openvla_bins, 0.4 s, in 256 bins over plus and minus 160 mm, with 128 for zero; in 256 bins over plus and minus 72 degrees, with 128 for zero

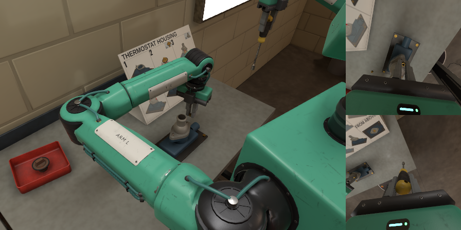R 351 -334 955, -6 74 67, 83 -34 45, 33. L 65 -8 909, -6 73 68, 87 37 -32, 9. Base. Camera 738, 6 -74 -67

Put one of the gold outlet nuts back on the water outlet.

128 128 128 128 128 128 54 124 140 138 128 127 128 1 128 128 128
